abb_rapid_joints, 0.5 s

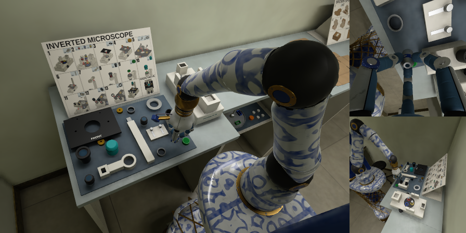R joints -73 25 -53 131 33 38 42, 359 152 88, 0 0 -100, 69 -72 0, 19, tips 0 -17 146, 15 8 146, -15 9 146. Torso joints 578. Base. Camera 14 436 754, 50 -37 -78, -44 -89 14
MoveAbsJ [-73.0,24.6,-52.6,131.0,33.0,37.9,42.1], vmax, fine, tool0;
g_MoveTo 18.6;
Set_thumb [0.0,-17.3,145.7];
Set_index [14.7,8.2,145.6];
Set_middle [-15.3,9.1,145.7];
Set_torso [578.0];
Set_base [0.0,0.0,0.0];

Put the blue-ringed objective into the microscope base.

MoveAbsJ [-60.5,18.3,-53.4,116.0,18.4,54.2,5.7], vmax, fine, tool0;
g_MoveTo 3.4;
Set_thumb [0.0,-4.3,139.8];
Set_index [-1.4,-0.8,136.6];
Set_middle [0.7,-1.9,135.7];
Set_base [-0.1,-0.1,0.0];
